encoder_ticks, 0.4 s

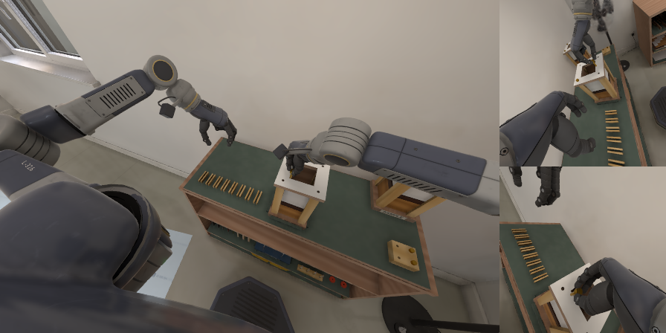R joints 19 101 -90 102 70 -67 59, 461 46 348, -1 0 -100, 86 51 -1, 6, tips 16 34 124, 25 56 126, 6 55 126, -10 43 56, -22 42 51. L joints 78 97 -81 93 124 -73 -48, 445 301 383, 0 0 -100, -48 88 0, 50, tips 15 -14 125, 24 -79 126, 6 -79 125, -10 -40 66, -21 -39 59. Torso joints 675. Base. Camera 104 34 752, 59 27 -76, 41 -91 0
2269,3193,1029,3212,2840,1290,2718,6,16,34,124,25,56,126,6,55,126,-10,43,56,-22,42,51,2939,3154,1128,3107,3461,1220,1504,50,15,-14,125,24,-79,126,6,-79,125,-10,-40,66,-21,-39,59,675,0,0,2048

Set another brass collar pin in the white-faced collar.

2215,3165,1003,3187,2797,1293,2752,0,18,53,118,22,46,122,5,46,121,-10,44,55,-22,42,51,2939,3154,1128,3108,3461,1220,1505,51,15,-14,125,24,-80,126,6,-80,125,-10,-41,65,-21,-39,59,675,0,0,2048
